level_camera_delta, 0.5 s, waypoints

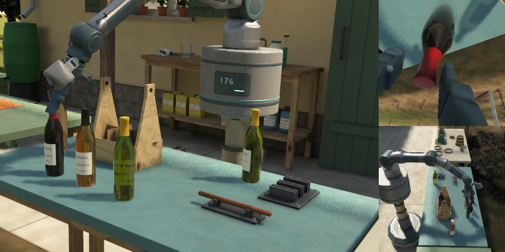R -414 297 1382, -43 90 -7, 16 0 -99, 52. Base. Camera 514, 1 23 97, 100 -4 0

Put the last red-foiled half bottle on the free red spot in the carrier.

R496509504500500500500 B500500500
